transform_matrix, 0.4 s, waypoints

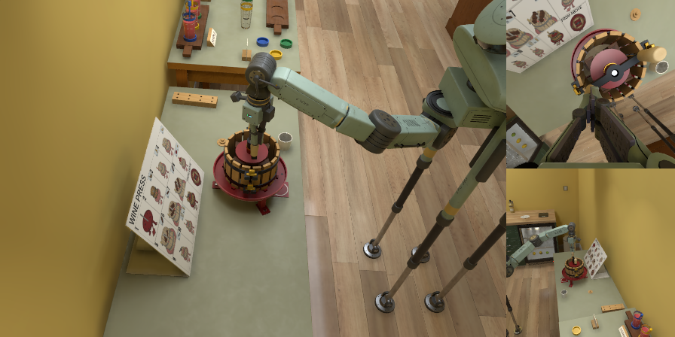R 824 136 309, -1 0 -100, -51 -86 0, 0. Base. Camera 872 1036 1180, -4 -67 -74, -100 -2 6
matrix: 0.859 -0.512 -0.008 0.824 -0.512 -0.859 -0.001 0.136 -0.006 0.005 -1.000 0.309; gripper: 0.000
base: 0.000 0.000 0.000

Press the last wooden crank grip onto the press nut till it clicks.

matrix: 0.859 -0.512 -0.009 0.823 -0.512 -0.859 0.000 0.136 -0.007 0.005 -1.000 0.296
